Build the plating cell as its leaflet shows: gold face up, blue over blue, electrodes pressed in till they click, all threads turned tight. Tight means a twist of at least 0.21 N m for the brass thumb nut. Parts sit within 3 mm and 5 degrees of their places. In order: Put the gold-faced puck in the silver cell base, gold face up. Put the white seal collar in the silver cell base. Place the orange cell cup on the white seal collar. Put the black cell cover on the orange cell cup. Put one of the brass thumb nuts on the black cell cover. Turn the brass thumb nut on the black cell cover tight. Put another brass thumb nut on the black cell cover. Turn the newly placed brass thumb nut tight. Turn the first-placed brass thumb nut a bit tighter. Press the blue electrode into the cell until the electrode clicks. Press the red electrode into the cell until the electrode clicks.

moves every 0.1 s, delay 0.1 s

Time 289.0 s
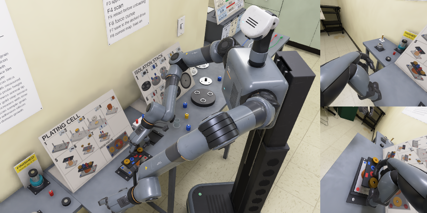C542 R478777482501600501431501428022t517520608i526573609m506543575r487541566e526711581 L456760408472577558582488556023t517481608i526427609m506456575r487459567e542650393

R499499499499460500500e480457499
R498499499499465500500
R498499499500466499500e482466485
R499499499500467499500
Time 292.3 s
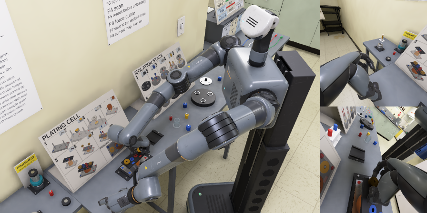C542 R479778481500600501592500538012t517525607i526564609m506543573r487541564e521699518 L456760408472577558582488556023t517481608i526427609m506456575r487459567e542650393

R499499500500538500500m500500497r500500497
R499499500500532500500m500500497e485499536
R499499501499522500500t502503499i500495498m500500497r500500497
R499499500499518500500t502504498i500494497m500500497
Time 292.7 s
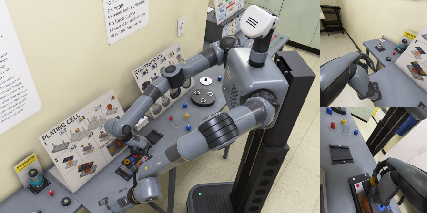C542 R478779480500600501600500492011t517526607i526564608m506544569r487541561e516699531 L456760408472577558582488556023t517481608i526427609m506456575r487459567e542650393

R499500500500517500500t502506498i500492497m500500497r500501497
R500500500500517500500i499491496m500500497
R500499500499517500500t502507497i499490495r500501498
R500500501499517500500m500501498r500501498
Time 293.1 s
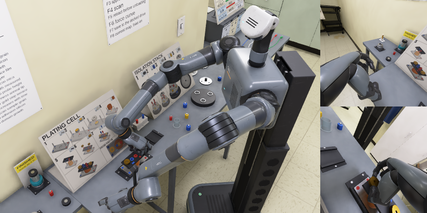C542 R478779480500600501594501467010t516527607i525564608m506544565r487542558e514700541 L456760408472577558582488556023t517481608i526427609m506456575r487459567e542650393

R500500500500518500500r500501499
R500499500500518500500m500501499e498498521
R500499500499517500500
R500499500499517500500
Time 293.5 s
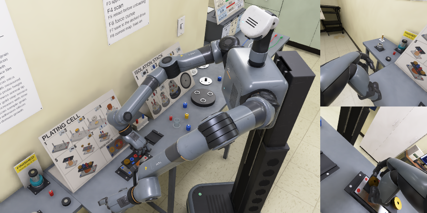C542 R478779481500600501582501443011t516527607i525564608m506545564r486543557e514700550 L456760408472577558582488556023t517481608i526427609m506456575r487459567e542650393

R500500500500516500500
R500500500500513500500
R500499500499510500500
hold
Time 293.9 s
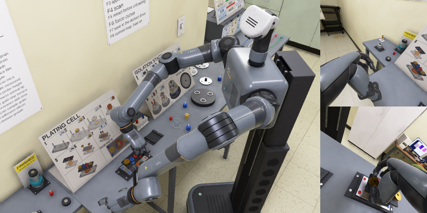C542 R478779481500600501568501426011t516527607i525564608m506545564r486543557e514700557 L456760408472577558582488556023t517481608i526427609m506456575r487459567e542650393

R500499500500502500500
hold
R500499500500500500500
hold
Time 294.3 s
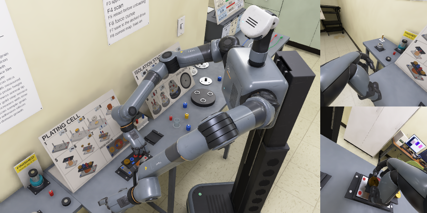C542 R478779481500600500566500424010t515527607i525564608m506545564r486543557e514700558 L456760408472577558582488556023t517481608i526427609m506456575r487459567e542650393

R500500500500501500500t504509496i499489495
R500500500500504500500t505514494i499484492
R500499500500508500500t505515493i499484491
R500499500500513500500t505518492i498481490e500496513
R500499500500516500500
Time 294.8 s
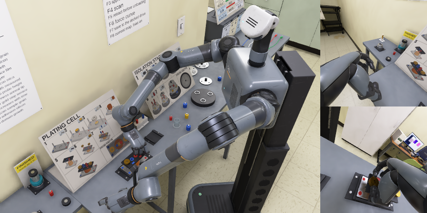C542 R478779481500600501556500417010t515528607i525563608m506545564r486543557e515700561 L456760408472577558582488556023t517481608i526427609m506456575r487459567e542650393

R500499500500514500500
R500499500499511500500
hold
R500500500500502500500
